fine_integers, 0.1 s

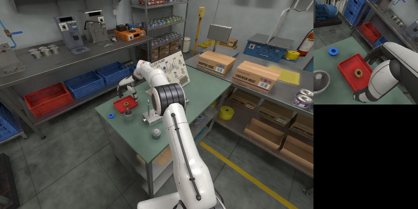R 836 170 98, 0 1 -100, 63 78 1, 108, tips 21 4 177, 34 133 178, 9 134 178, -14 57 94, -30 56 85. Base. Head -13 42. Camera 25 138 743, 72 -16 -67, -22 -98 0
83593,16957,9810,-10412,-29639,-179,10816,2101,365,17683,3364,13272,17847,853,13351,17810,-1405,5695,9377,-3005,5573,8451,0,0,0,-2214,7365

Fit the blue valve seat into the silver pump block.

81726,20616,11361,-9468,-29920,-172,8788,2104,1581,17686,3351,12276,17846,854,12149,17810,-1411,5704,9355,-3041,5567,8451,-17,1,1,-2225,7365
